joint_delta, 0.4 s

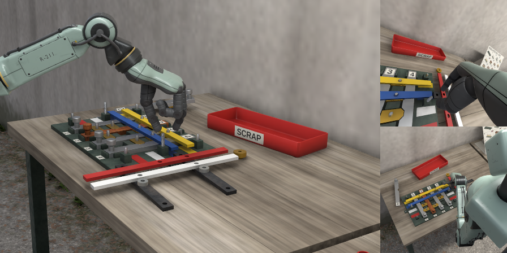R joints 32 4 110 -1 -73 7, 542 -268 82, 10 1 -100, 78 -62 7, 11, tips 20 35 149, 21 78 150, 8 52 89, -13 48 79. Torso joints 745. Base. Camera -262 -1365 501, 59 75 -30, 78 -62 1

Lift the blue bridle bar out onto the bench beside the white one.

R506523485602474325499t500500500i500500500m500500500r500500500 B500500500
